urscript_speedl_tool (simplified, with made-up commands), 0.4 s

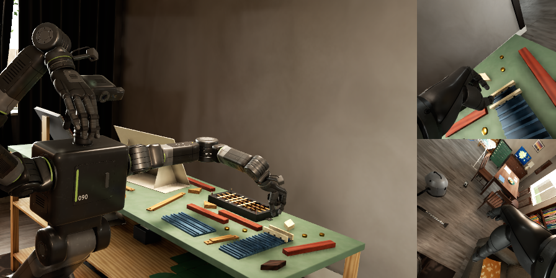R -284 209 1089, 0 100 0, 73 0 -68, 96, tips 15 -12 123, 21 106 124, 4 106 125, -13 107 122, -28 104 102. L 309 605 1745, 6 100 5, -77 8 -64, 8, tips 15 -30 125, 15 -63 126, 6 -44 74, -10 -40 66, -22 -39 59. Base. Camera 1572, 1 19 98, 100 -7 0

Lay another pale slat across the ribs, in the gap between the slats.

right: speedl(in_tool([0.000, 0.002, 0.001, 0.00, 0.00, 0.00]), a=5)
right: rq_move(0)
right: set_thumb([0.000, 0.000, 0.000])
right: set_index([0.000, 0.000, 0.000])
right: set_middle([0.000, 0.000, 0.000])
right: set_ring([0.000, 0.000, 0.000])
right: set_little([0.000, 0.000, 0.000])
left: speedl(in_tool([0.025, 0.018, 0.071, -0.01, -0.02, -0.12]), a=5)
left: rq_move(233)
left: set_thumb([0.000, 0.000, 0.000])
left: set_index([0.000, 0.000, 0.000])
left: set_middle([0.000, 0.000, 0.000])
left: set_ring([0.000, 0.000, 0.000])
left: set_little([0.000, 0.000, 0.000])
set_base([0.000, 0.000, 0.000])
